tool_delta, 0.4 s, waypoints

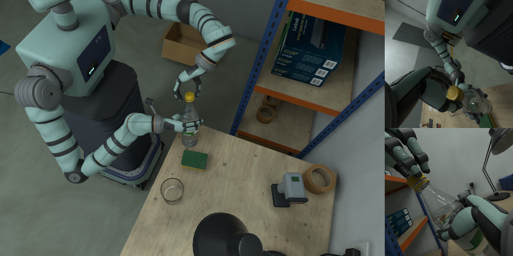R 32 793 473, 78 24 58, 63 -26 -73, 44, tips 12 12 105, 17 76 107, 4 61 106. L 9 692 494, 6 94 -34, 97 2 23, 40, tips 13 -13 105, 17 -66 105, 3 -66 106. Camera 954, 3 88 47, 100 -3 0

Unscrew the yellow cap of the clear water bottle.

R501500500500500500485t502527496i500488501m500490497 L505501499501496500492t500495500i500507500m500506500
